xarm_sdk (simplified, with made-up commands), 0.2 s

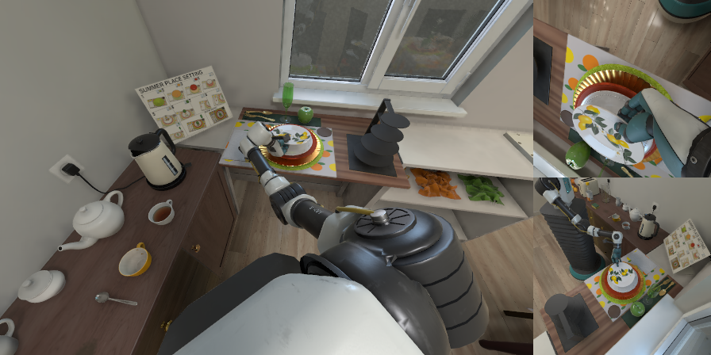R 554 -481 103, 40 -87 -28, -38 12 -92, 0, tips 16 39 124, 21 53 125, 5 51 125, -13 47 121, -28 49 109. Base. Camera 56 -45 681, 51 -33 -79, -54 -84 0
arm.set_servo_cartesian([554.2, -481.2, 102.7, -107.0, -16.2, -150.2])
arm.set_gripper_position(0)
arm.move_thumb(16.0, 39.1, 123.5)
arm.move_index(20.7, 52.9, 124.9)
arm.move_middle(4.6, 50.6, 124.9)
arm.move_ring(-12.7, 46.5, 121.1)
arm.move_little(-27.8, 48.8, 109.5)
base.move(0.0, 0.0, 0.0)

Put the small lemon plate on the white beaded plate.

arm.set_servo_cartesian([555.8, -483.5, 95.9, -117.6, -17.2, -147.2])
arm.move_thumb(17.0, 76.1, 101.5)
arm.move_index(18.8, 29.0, 111.2)
arm.move_middle(5.0, 37.1, 116.8)
arm.move_ring(-11.6, 44.1, 119.8)
arm.move_little(-27.7, 49.5, 109.5)
